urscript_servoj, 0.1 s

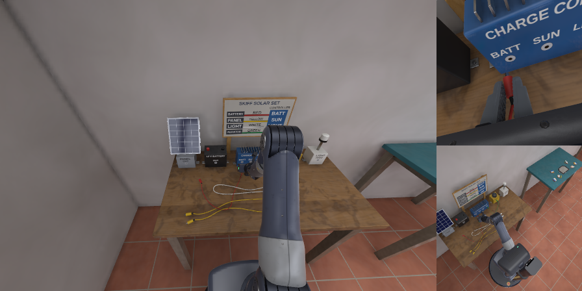R joints 8 54 92 145 18 32, 665 -45 67, 76 7 -65, 1 -100 -10, 13. Torso joints 537. Base. Camera 27 148 754, 78 -4 -62, -5 -100 0
servoj([0.1414, 0.9476, 1.6064, 2.5324, 0.3190, 0.5576])
rq_move(226)
set_torso([0.537])
set_base([0.000, 0.000, 0.0000])

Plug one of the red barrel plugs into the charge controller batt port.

servoj([0.1402, 0.9999, 1.5469, 2.6009, 0.3011, 0.5171])
rq_move(254)
set_base([0.000, 0.000, -0.0001])
